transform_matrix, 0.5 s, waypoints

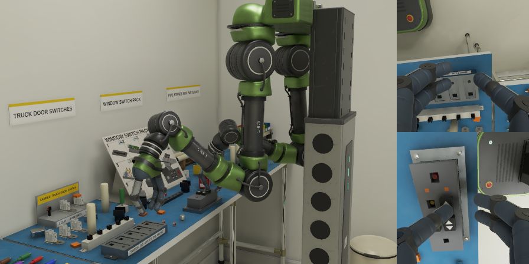R 328 -20 67, 0 0 -100, -100 -2 0, 25, tips 0 -21 145, 12 21 146, -12 22 147. L 275 495 151, 0 0 -100, 21 98 0, 26, tips 0 22 146, 12 -21 147, -12 -21 146. Base. Camera -397 1456 545, 46 -87 -16, -88 -47 -1
right matrix: 0.024 -1.000 0.001 0.328 -1.000 -0.024 0.002 -0.020 -0.002 -0.001 -1.000 0.067; gripper: 0.025; thumb: 0.000 -0.021 0.145; index: 0.012 0.021 0.146; middle: -0.012 0.022 0.147
left matrix: -0.978 0.207 0.004 0.275 0.207 0.978 -0.003 0.495 -0.005 -0.002 -1.000 0.151; gripper: 0.026; thumb: 0.000 0.022 0.146; index: 0.012 -0.021 0.147; middle: -0.012 -0.021 0.146
base: 0.000 0.000 0.000

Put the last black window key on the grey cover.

right matrix: 0.062 -0.998 -0.015 0.378 -0.998 -0.062 -0.001 0.001 0.000 0.015 -1.000 0.088; gripper: 0.029; thumb: 0.000 -0.024 0.145
left matrix: -0.978 0.207 0.002 0.276 0.207 0.978 -0.004 0.495 -0.003 -0.003 -1.000 0.151; index: 0.012 -0.022 0.147
